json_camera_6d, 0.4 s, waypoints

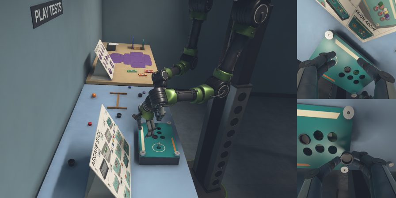R 64 102 1351, -8 88 47, -23 -47 85, 25, tips 0 -22 145, 12 20 146, -12 19 146. L -21 164 1157, -9 88 46, -62 -41 67, 52, tips 0 35 145, 12 -34 147, -12 -34 147. Base. Camera 820, 8 -88 -46
{"right": {"position": [0.064, 0.102, 1.351], "rotation": [-0.970, 0.039, -0.240, -0.230, -0.474, 0.850], "gripper": 0.025, "thumb": [0.000, -0.022, 0.145], "index": [0.012, 0.020, 0.146], "middle": [-0.012, 0.019, 0.146]}, "left": {"position": [-0.021, 0.164, 1.157], "rotation": [-0.777, 0.231, -0.586, -0.624, -0.408, 0.666], "gripper": 0.052, "thumb": [0.000, 0.035, 0.145], "index": [0.012, -0.034, 0.147], "middle": [-0.012, -0.034, 0.147]}, "base": [0.000, 0.000, 0.000]}

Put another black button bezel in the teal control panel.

{"right": {"position": [0.071, 0.116, 1.308], "rotation": [-0.970, 0.039, -0.240, -0.230, -0.466, 0.854], "gripper": 0.010, "thumb": [0.000, -0.014, 0.143], "index": [0.012, 0.014, 0.144], "middle": [-0.012, 0.012, 0.144]}, "left": {"position": [-0.021, 0.164, 1.157], "rotation": [-0.777, 0.231, -0.586, -0.624, -0.409, 0.666], "gripper": 0.052, "thumb": [0.000, 0.035, 0.145], "index": [0.012, -0.034, 0.147], "middle": [-0.012, -0.034, 0.147]}, "base": [0.000, 0.000, 0.000]}
